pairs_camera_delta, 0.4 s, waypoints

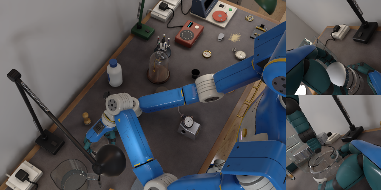R -167 227 1369, -11 97 -23, -99 -10 7, 71, tips 16 7 125, 23 93 127, 6 92 125. L -168 179 1301, 1 53 85, 78 -54 32, 65, tips 15 -9 125, 24 -88 126, 7 -90 125. Camera 1309, -1 -53 -85

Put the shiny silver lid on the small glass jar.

R: position x=+0 y=+1 z=+0 rotation rx=-0.1 ry=+0.0 rz=+0.0 grip=-15 thumb thumb_x=+1 thumb_y=+42 thumb_z=-8 index index_x=-1 index_y=-17 index_z=+1 middle middle_x=+0 middle_y=-26 middle_z=-4 | L: position x=-2 y=+4 z=+7 grip=-15 thumb thumb_x=+1 thumb_y=-18 thumb_z=-1 index index_x=+0 index_y=+5 index_z=+0 middle middle_x=+0 middle_y=+12 middle_z=-2
